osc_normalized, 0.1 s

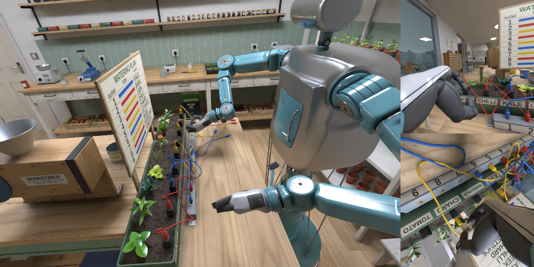R 547 -201 155, 76 -65 -8, 57 71 -41, 13, tips 17 27 106, 17 66 108, 7 44 74. L 443 334 171, 63 -43 -65, -76 -50 -41, 12, tips 17 -28 106, 17 -66 108, 6 -44 74. Base. Camera 481 696 652, 1 -84 -54, -100 3 -7

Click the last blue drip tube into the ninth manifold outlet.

[-0.067, -0.032, -0.013, -0.102, 0.177, 0.039, 0.78, 0.001, -0.009, 0.006, -0.006, 0.024, 0.012, -0.006, 0.000, 0.006, 0.000, 0.000, 0.000, 0.000, 0.000, 0.000, 0.74, 0.000, 0.000, 0.000, 0.000, 0.000, 0.000, 0.000, 0.000, 0.000, 0.000, 0.000, 0.000]
